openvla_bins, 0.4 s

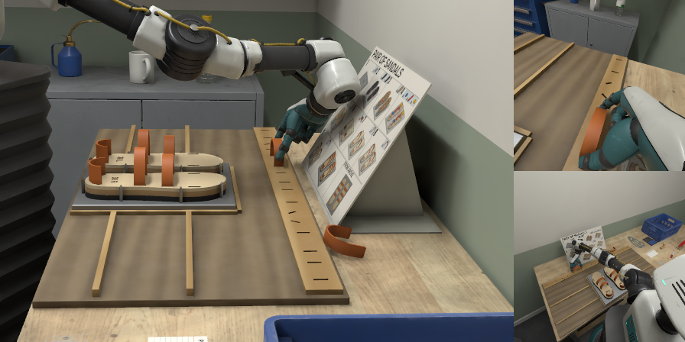R 46 -48 1830, -49 84 22, -8 -29 95, 54, tips 16 0 125, 15 93 126, 7 44 67, -9 40 60, -21 39 55. Base. Camera 525, 3 -96 -29

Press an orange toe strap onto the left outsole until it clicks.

127 128 128 128 128 128 103 128 128 128 127 129 128 128 128 127 128 129 127 128 129 126 128 128 128
